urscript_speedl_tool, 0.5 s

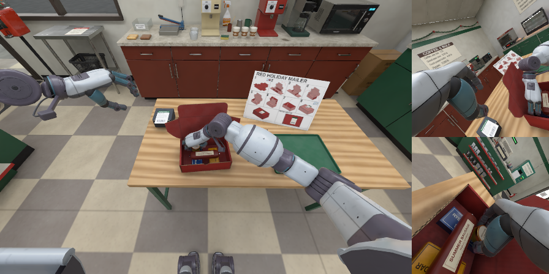R -57 662 447, -2 95 30, -100 0 -8, 41, tips 21 26 153, 30 87 154, 5 86 154. L -291 334 438, 35 86 36, -62 51 -60, 46, tips 22 -25 153, 30 -91 154, 6 -92 154. Base. Head 0 52. Camera 714, 0 79 62, 100 0 0

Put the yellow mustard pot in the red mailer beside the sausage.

speedl(in_tool([0.000, 0.000, 0.000, 0.00, 0.00, 0.00]), a=5) # right
rq_move(158) # right
set_thumb([-0.003, -0.031, 0.005]) # right
set_index([0.000, 0.023, 0.004]) # right
set_middle([-0.001, 0.013, 0.002]) # right
speedl(in_tool([0.000, 0.000, 0.000, 0.00, 0.00, 0.00]), a=5) # left
rq_move(154) # left
set_thumb([0.000, 0.000, 0.000]) # left
set_index([0.000, 0.000, 0.000]) # left
set_middle([0.000, 0.000, 0.000]) # left
set_base([0.000, 0.000, 0.000])
set_head([0.00, 0.00])
